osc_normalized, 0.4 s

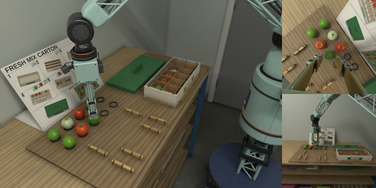R 694 629 95, 0 0 -100, 71 -71 0, 58. Base. Camera 161 1184 695, 39 -72 -58, -88 -48 1

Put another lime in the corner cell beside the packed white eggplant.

[0.007, 0.005, -0.118, 0.000, 0.000, 0.000, 0.35, 0.000, 0.000, 0.000]
